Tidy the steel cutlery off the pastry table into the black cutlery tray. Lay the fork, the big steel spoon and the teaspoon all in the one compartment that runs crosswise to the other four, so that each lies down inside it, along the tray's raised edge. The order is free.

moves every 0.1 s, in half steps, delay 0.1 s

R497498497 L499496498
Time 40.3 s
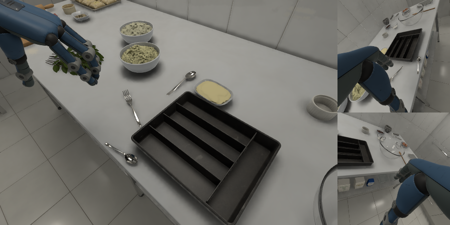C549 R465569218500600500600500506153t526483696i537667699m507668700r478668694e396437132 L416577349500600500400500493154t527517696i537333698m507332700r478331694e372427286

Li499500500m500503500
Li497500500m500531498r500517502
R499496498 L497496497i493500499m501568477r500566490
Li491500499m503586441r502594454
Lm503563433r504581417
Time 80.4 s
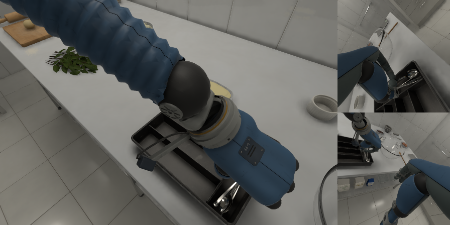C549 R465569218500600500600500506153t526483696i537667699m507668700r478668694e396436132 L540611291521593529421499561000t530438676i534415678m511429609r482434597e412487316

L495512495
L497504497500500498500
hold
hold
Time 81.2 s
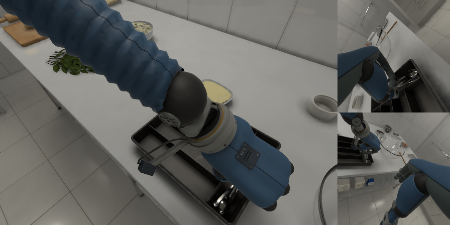C549 R465569218500600500600500506153t526483696i537667699m507668700r478668694e396436132 L540614291522593528421500561000t530438676i534415678m511429609r482434597e413488315

L497488495t500502500i500498500
L497484495t500504500i499496500
L497480495t500506500i499492500m500500502r500500502
L497462497t500511500i498487500m500500503r500501505
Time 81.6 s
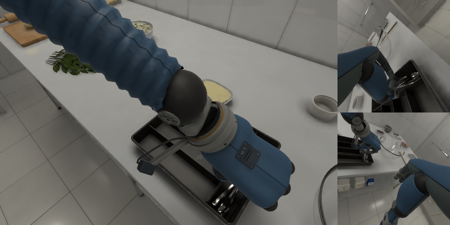C549 R465569218500600500600500506153t526483696i537667699m507668700r478668694e396436132 L540613291522593528421500561000t530440676i533413678m511429609r482434597e413488315

L495444497t500508500m500500503r500501507
L497420497495500503500m500500503r500501506
L495404497490500508500t500502500m500500504r500500504e481526555
L487392501482500516500r500500503e478540567
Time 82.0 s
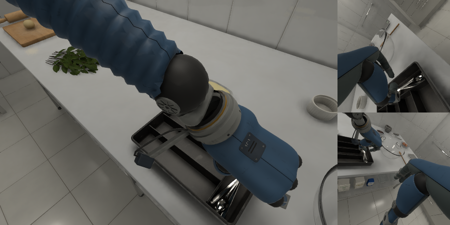C549 R465569218500600500600500506153t526483696i537667699m507668700r478668694e396436132 L540605290522593528421501561009t529449676i532400678m511429613r482435604e411484317

L479384503475500519500m499500504e479540565
L462386503470500522500m499500503e479528555
L449396500470500522500m500500503e479520546
L441414498475500521500m500500502e479512536
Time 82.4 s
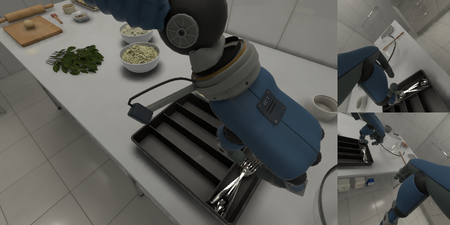C549 R465569219500600500600500506153t526483696i537667699m507668700r478668694e396436132 L537587290513598517421500561010t529451676i532400678m510430617r482435606e405485328

L441430496479498518500m500500502e481510530
L446448495484498515500e487506522
L452460495487500511500
L468474497492500508500
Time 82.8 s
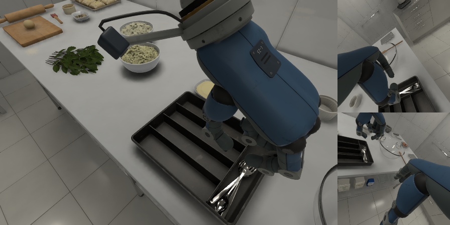C549 R465569218500600500600500506153t526483696i537667699m507668700r478668694e396436132 L527574290504600504421501561010t529451676i532400679m511430619r482435607e398484336

hold
hold
hold
L497498497
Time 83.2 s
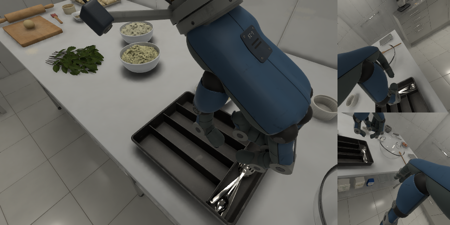C549 R465569218500600500600500506153t526483696i537667699m507668700r478668694e396436132 L523571289501600500421500561010t529451676i532400678m511430620r482435607e396483338

hold
hold
hold
hold
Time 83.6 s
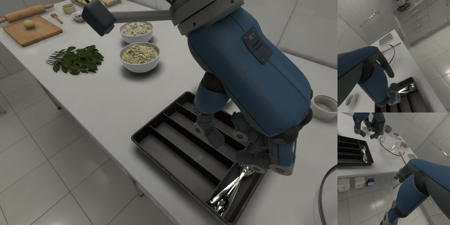C549 R465569218500600500600500506153t526483696i537667699m507668700r478668694e396436132 L523571289500600500421500561010t529451676i532400679m511430620r482435607e396483338

hold
hold
hold
hold
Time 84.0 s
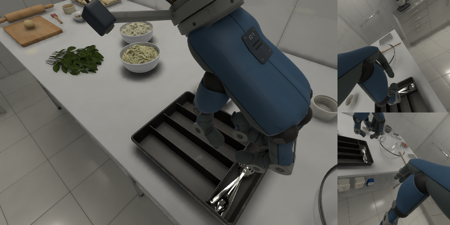C549 R465569218500600500600500506153t526483696i537667699m507668700r478668694e396436132 L523571289500600500421500561010t529451676i532400679m511430620r482435607e396483338

hold
hold
hold
hold
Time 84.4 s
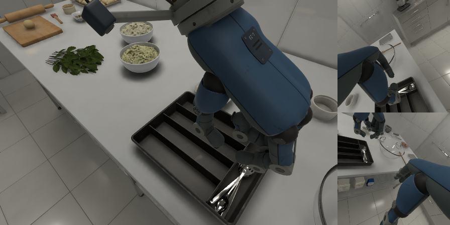C549 R465569218500600500600500506153t526483696i537667699m507668700r478668694e396436132 L523571289500600500421500561010t529451676i532400679m511430620r482435607e396483338

done
